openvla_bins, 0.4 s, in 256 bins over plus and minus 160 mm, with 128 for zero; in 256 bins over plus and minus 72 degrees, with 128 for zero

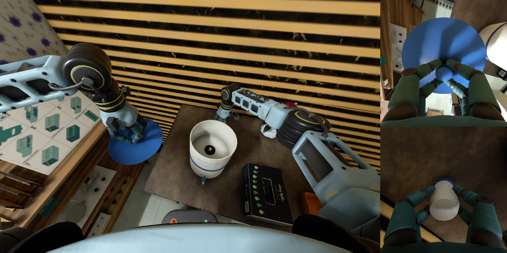R 185 -22 751, 0 61 79, -79 49 -37, 29, tips 19 -22 130, 19 23 131, -19 23 131, -19 -22 131. L -182 28 407, 0 61 79, 100 -2 1, 7, tips 19 13 130, 19 -11 130, -19 -7 130, -19 7 130. Base. Camera 641, 0 -61 -79

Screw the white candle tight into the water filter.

128 95 83 128 111 106 33 128 128 128 128 128 128 128 128 128 128 128 128 128 128 128 128 128 128 0 128 128 128 128 128 128 128 128 128 128 128 128 128 128 128
